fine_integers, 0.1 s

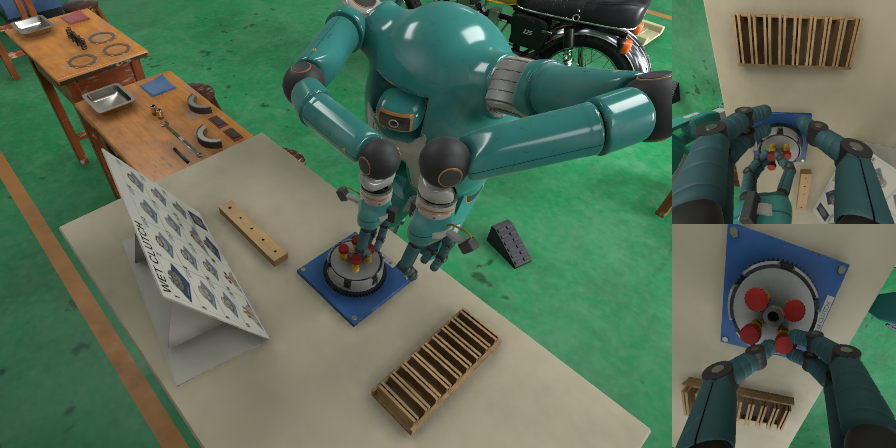R 402 199 108, 0 0 -100, -94 -34 0, 11, tips 0 -17 145, 12 13 146, -12 10 146. L 427 348 205, -1 1 -100, 100 -1 -1, 27, tips 0 23 145, 12 -22 146, -12 -22 146. Base. Camera 882 630 848, -46 -52 -72, -76 65 1
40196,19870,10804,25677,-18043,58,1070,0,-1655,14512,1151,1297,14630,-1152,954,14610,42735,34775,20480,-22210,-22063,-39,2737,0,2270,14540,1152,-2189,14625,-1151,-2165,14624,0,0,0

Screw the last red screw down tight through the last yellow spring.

40117,19752,10804,20127,-24067,42,0,0,145,13812,1152,-3,14130,-1152,-246,14110,42718,34752,20468,-22208,-22059,-36,2763,0,2358,14499,1151,-2248,14621,-1151,-2127,14611,8,-4,1
